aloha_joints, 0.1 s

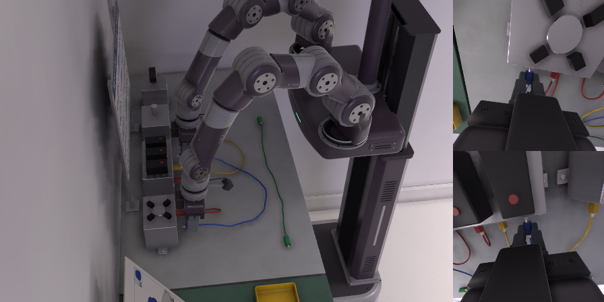R joints -29 40 32 73 -6 31 35, 476 29 49, 9 0 -100, -2 -100 0, 15. L joints 15 41 21 91 3 22 -19, 481 300 48, 9 0 -100, -1 -100 0, 15. Torso joints 769. Base. Camera 508 1292 1254, -9 -72 -69, -99 13 -1
[0.267, 0.710, 0.373, 1.586, 0.058, 0.385, -0.334, 0.16, -0.506, 0.692, 0.559, 1.268, -0.097, 0.542, 0.604, 0.16, 0.769, 0.000, 0.000, 0.000]

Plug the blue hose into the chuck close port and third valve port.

[0.276, 0.734, 0.356, 1.550, 0.074, 0.418, -0.363, 0.00, -0.494, 0.717, 0.545, 1.242, -0.093, 0.555, 0.588, 0.00, 0.769, 0.000, 0.000, 0.000]
